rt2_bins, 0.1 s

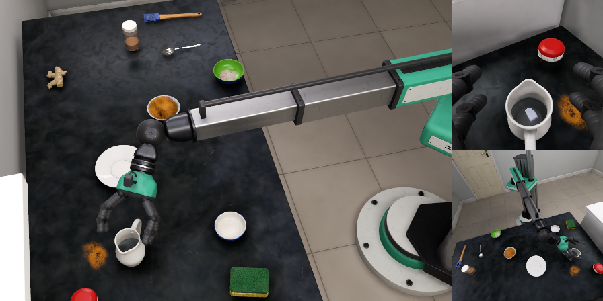R 647 917 137, -24 83 -50, 96 28 0, 96, tips 18 -56 147, 18 56 147, -18 56 147, -18 -56 147. Camera 126 1333 1320, 30 -51 -80, -85 -53 1

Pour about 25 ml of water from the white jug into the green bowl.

0 128 128 122 128 128 128 61 128 128 128 128 128 128 128 128 128 128 128 128
